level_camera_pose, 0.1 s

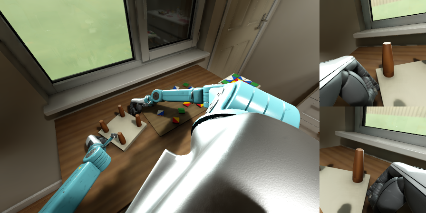R -169 585 492, -44 83 -34, -71 -9 70, 0, tips 21 44 80, 17 50 125, 6 44 74. L -285 587 322, 12 83 55, 93 10 -34, 0, tips 21 -44 80, 17 -47 124, 6 -43 74. Base. Head -57 47. Camera 1384, 0 73 69, 100 0 0
R458646373456583466429491570000t500500500i500500500m500500500 L429647330512583555593510466000t500500500i500500500m500500500 B500500500 E500500

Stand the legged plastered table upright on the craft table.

R456645371455582464429492570000t500500501i501498499 L431645332513582555593509465000t501499500i500499501
